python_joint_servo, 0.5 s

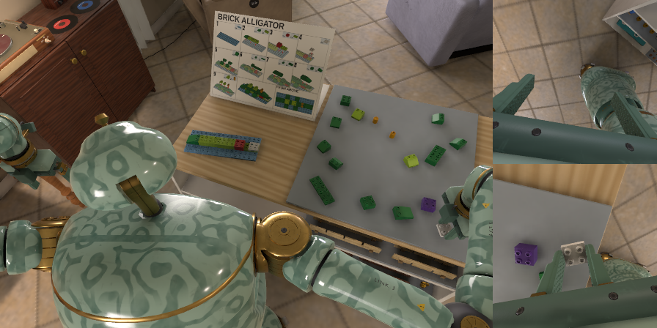R joints 105 125 -83 104 -120 108 31, 266 -647 65, 1 -1 -100, -100 -6 -1, 31. L joints 55 127 -9 140 162 -101 65, 335 353 196, 0 0 -100, 0 -100 0, 110. Torso joints 104. Base. Camera -67 -242 857, 56 11 -82, 5 -99 -11
right.servo_j([1.826, 2.176, -1.445, 1.809, -2.102, 1.879, 0.549])
right.gripper.move(0.031)
left.servo_j([0.953, 2.208, -0.155, 2.436, 2.825, -1.761, 1.134])
left.gripper.move(0.110)
torso.move(0.104)
base.move(0.000, 0.000, 0.000)

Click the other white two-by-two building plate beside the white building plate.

right.servo_j([1.875, 2.045, -1.402, 2.097, -2.152, 1.986, 0.970])
right.gripper.move(0.000)
left.servo_j([0.951, 2.207, -0.156, 2.437, 2.823, -1.759, 1.135])
